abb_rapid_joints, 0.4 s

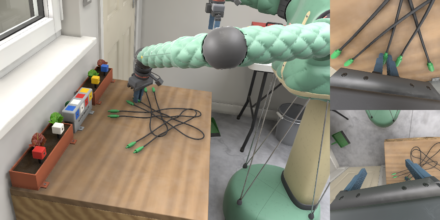R joints 91 41 -75 138 -78 100 -82, 483 -80 302, 0 0 -100, 0 100 0, 110. L joints 95 31 -116 99 86 -57 27, 799 58 14, 12 -12 -99, 68 73 0, 12. Torso joints 634. Camera 777 1307 710, -7 -86 -51, -100 4 8
T_ROB_R: MoveAbsJ [91.3,41.0,-75.1,137.7,-78.1,99.9,-82.2], vmax, fine, tool0;
T_ROB_R: g_MoveTo 110.0;
T_ROB_L: MoveAbsJ [95.0,30.5,-116.1,98.8,85.6,-57.2,26.7], vmax, fine, tool0;
T_ROB_L: g_MoveTo 11.6;
Set_torso [633.5];

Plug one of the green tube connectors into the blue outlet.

T_ROB_L: MoveAbsJ [97.1,32.2,-114.9,99.9,87.2,-59.1,26.3], vmax, fine, tool0;
T_ROB_L: g_MoveTo 0.0;
